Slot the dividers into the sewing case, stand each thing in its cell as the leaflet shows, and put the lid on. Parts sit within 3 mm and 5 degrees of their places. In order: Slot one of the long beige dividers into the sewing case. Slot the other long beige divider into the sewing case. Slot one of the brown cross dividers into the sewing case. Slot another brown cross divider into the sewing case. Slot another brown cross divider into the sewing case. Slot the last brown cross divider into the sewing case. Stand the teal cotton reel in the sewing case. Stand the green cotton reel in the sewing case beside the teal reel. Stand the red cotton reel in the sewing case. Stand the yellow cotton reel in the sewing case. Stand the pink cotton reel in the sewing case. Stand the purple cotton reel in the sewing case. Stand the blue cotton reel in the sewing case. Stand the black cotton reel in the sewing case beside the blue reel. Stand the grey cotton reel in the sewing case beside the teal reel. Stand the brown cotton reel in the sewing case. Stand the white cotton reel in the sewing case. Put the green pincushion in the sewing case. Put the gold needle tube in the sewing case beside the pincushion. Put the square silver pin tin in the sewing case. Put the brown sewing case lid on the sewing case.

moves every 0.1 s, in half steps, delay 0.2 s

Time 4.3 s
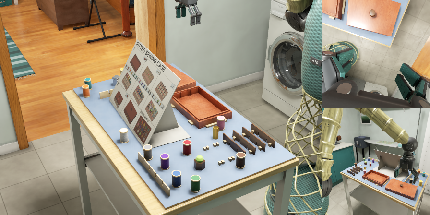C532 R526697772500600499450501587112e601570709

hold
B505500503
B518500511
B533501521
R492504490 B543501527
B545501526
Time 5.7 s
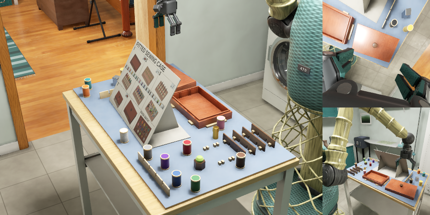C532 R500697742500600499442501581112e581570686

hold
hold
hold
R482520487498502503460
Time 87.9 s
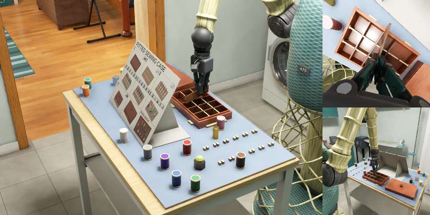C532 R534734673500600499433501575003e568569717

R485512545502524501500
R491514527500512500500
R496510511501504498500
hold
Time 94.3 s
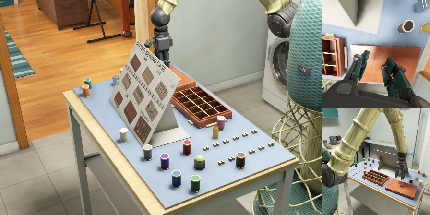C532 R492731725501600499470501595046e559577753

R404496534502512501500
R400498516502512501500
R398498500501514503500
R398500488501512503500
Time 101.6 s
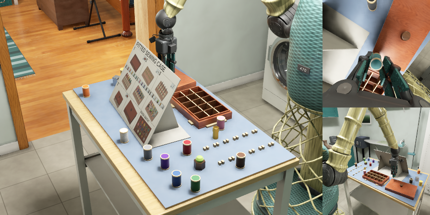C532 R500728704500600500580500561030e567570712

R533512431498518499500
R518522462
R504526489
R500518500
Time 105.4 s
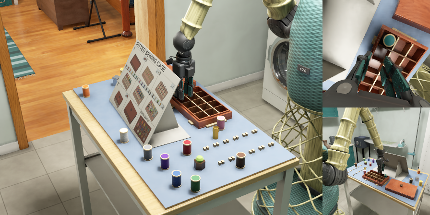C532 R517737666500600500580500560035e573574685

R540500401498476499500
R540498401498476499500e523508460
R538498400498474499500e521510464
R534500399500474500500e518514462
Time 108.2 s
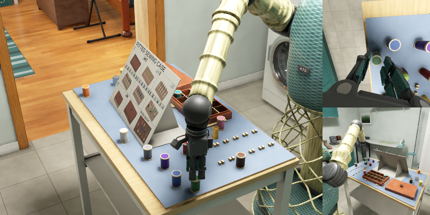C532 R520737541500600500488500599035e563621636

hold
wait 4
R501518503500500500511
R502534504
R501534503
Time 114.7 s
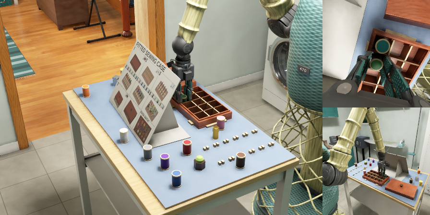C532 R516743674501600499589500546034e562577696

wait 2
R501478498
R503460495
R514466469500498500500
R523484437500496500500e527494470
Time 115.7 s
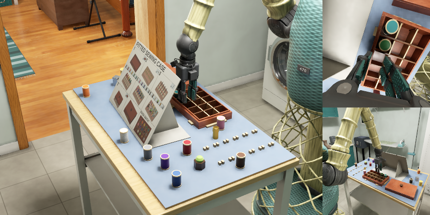C532 R520737660500600500587500549034e571574690

R536498407500494500500
R534498406
R534498406498496499500
R532498407498494499500
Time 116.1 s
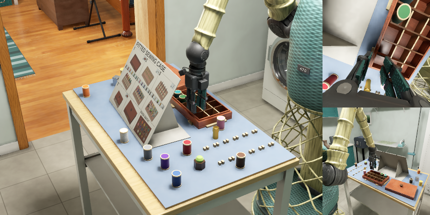C532 R528737639500600501585500552034e578576677

R523498407498494499500
R511498402499494502500e515520455
R495498402499494502500e503526455
R479500406498494499500e493532456
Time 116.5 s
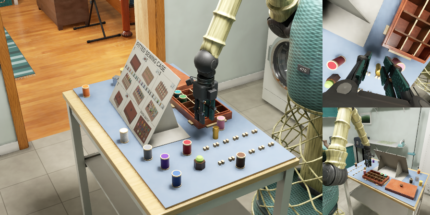C532 R534736619500600500583500556034e585579665

R458500417498496499500e479536464
R442500429500496500500e468538472
R434498447499496502500
R437502465497496501500
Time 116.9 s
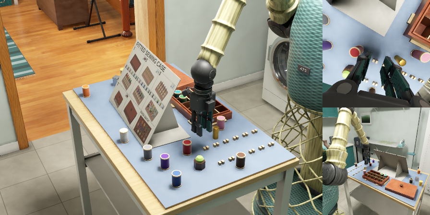C532 R528736599500600501581499559034e584586655

R453506482
R470510492
R486506496
hold
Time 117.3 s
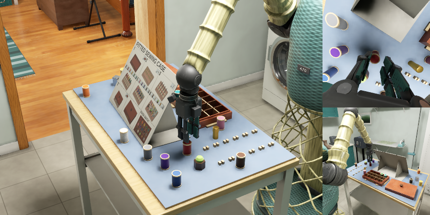C532 R516737592501600500580500560034e576593652

hold
hold
hold
hold
R503516499502500501512
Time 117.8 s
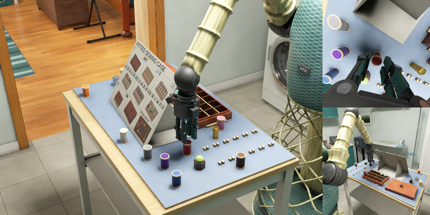C532 R515737592500600500580500560034e575594652

R504532500
R503534499
R500526500
R501514503
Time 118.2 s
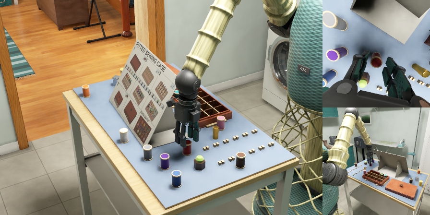C532 R516742592500600500580500560046e574596650

hold
hold
R500498500500498500481
hold
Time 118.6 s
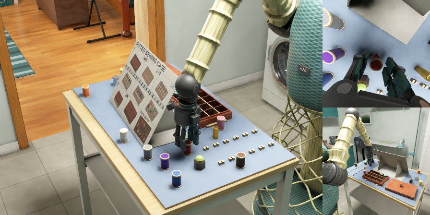C532 R516745592500600500580500560046e573598649

hold
hold
hold
R500500500500502500495
hold
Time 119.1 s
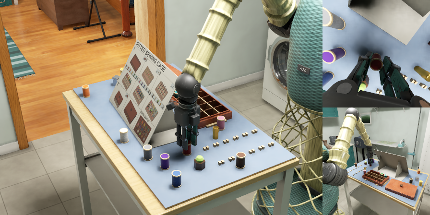C532 R516744592500600500579500561030e573598649

hold
R500478500
R506458501
R532456512
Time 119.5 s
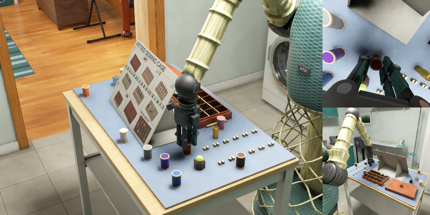C532 R516744592500600500580500560030e573598649

R561466527500504500500
R571472544500506500500
R568476561501506498500e538448541
R553476580499508497500e527450553
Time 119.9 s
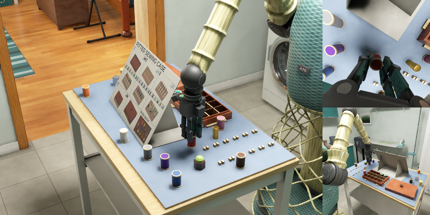C532 R522736595499600500580501559030e580590652

R533478589499508497500e520452556
R516480595501508498500e508460558
R504486600501510498500
R496492602501510498500
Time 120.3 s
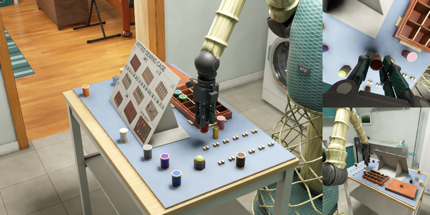C532 R534731611500600499583501555030e588579663

R492494600501510498500
R491498585500508500500
R491502567502506501500
R495514536
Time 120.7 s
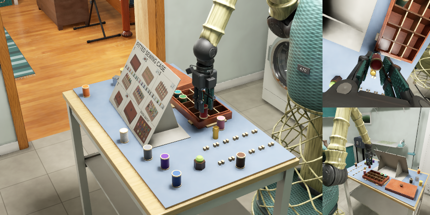C532 R534729633501600499587500549030e587572676

R498522511
R498518499
hold
hold
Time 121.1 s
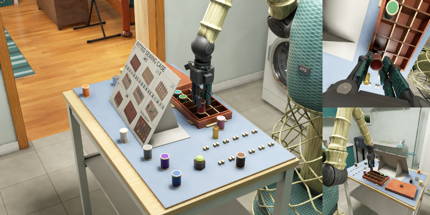C532 R533732642500600499589500546030e584572679

hold
hold
hold
hold
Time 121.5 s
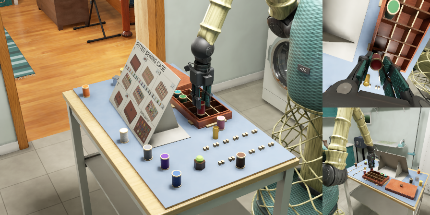C532 R532732642500600500589500546030e584572678

R502518501500502500500
R504536500
R503544499
R500540500
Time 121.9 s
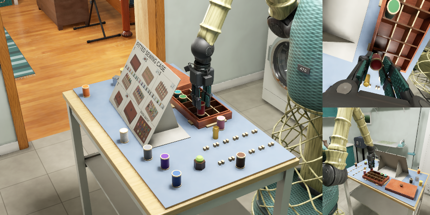C532 R532734642500600500589500546030e583573677

R502528501
R502516501
hold
hold
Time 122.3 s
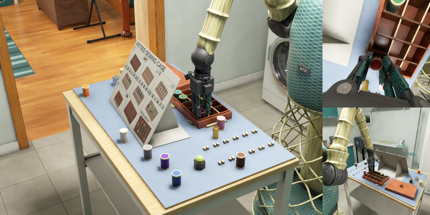C532 R533742642500600500589500546030e578578673

hold
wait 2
R501500498498500499510
R501500498498500499504
R500500500500500500500
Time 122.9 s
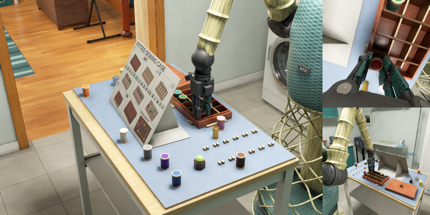C532 R533743642500600500589500546030e577578673

R500500500
hold
hold
hold
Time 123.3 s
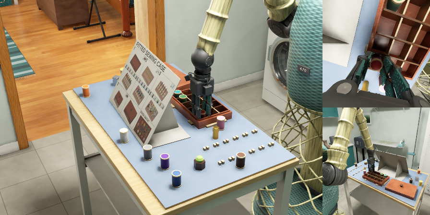C532 R533743642500600499589500546034e577578673

hold
hold
R500478500
R497460505
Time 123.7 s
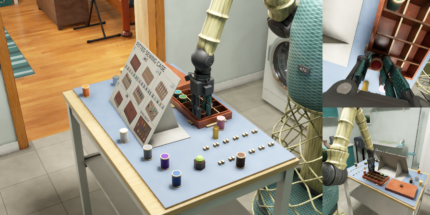C532 R533743642500600499589500546034e577578673

R484462535e504476544
R469478568e480482558
R457492588e468488562
R453498595e465494563
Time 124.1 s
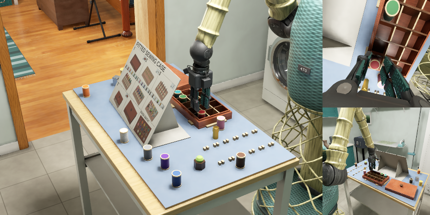C532 R531736647500600499589500546034e579574678

R455498596e465496563
R455498596e468498562
R452498597e471498562
R452498597e471500562
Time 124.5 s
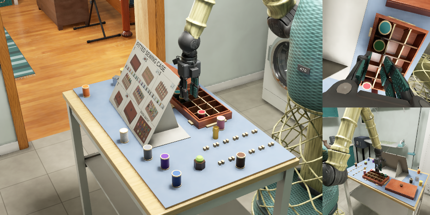C532 R520736668501600499589500546034e571572693

R452498597e473502561
R452498597e475504562
R452496597e477506563
R449496595e478506561
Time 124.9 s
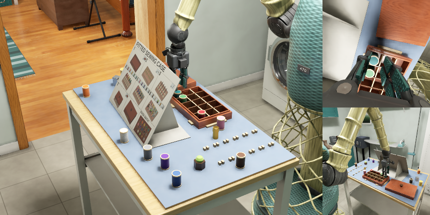C532 R510736689501600498589500546034e564572709

R448496592e477510558
R444496590e477512558
R438496589e475516557
R433498586e475520555
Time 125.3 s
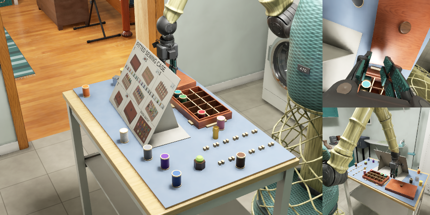C532 R499735710501600498589500546034e559574724

R429498581e472524548
R422498573e467528543
R413498560e463532536
R404500548503500502500e456538527
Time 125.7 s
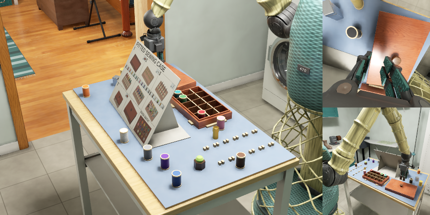C532 R484735728501600498589500546034e554578738

R399500526
R395502505502500501500
R395502485
R398502465
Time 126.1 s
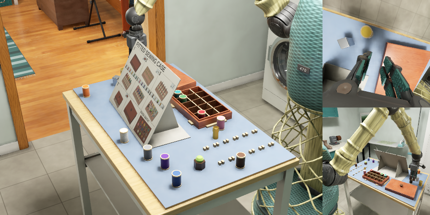C532 R463735737501600499589500546034e544586745

R403502452e449552468
R406502442e451554464
R412502437e454554459
R415500431e456556453
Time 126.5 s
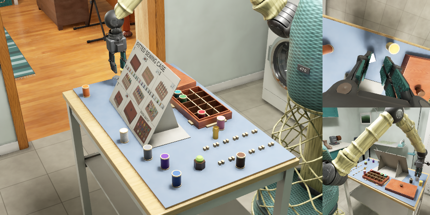C532 R441736730501600500589499546034e532598740

R415498427e458558450
R417498428501498503500e459560451
R427500434
R439502443
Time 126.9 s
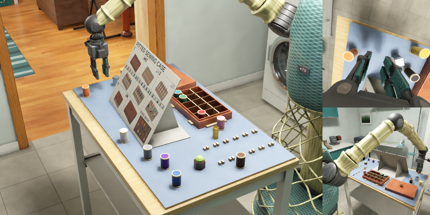C532 R421736716501600500589499546034e522610730

R455504457
R472508472
R489506484
hold
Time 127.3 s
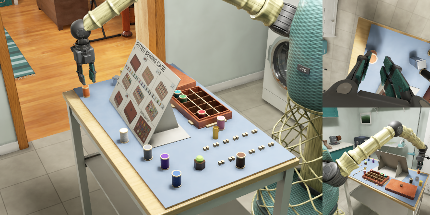C532 R409737706501600500589499546034e515623721

hold
hold
hold
R497516501500500500512
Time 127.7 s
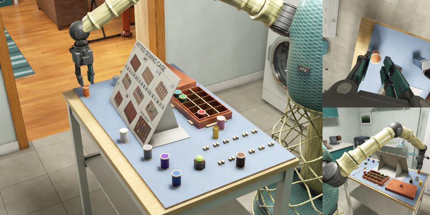C532 R408737705500600500589500546034e514625720

R495532501
R495534501
R498524499
R503512499
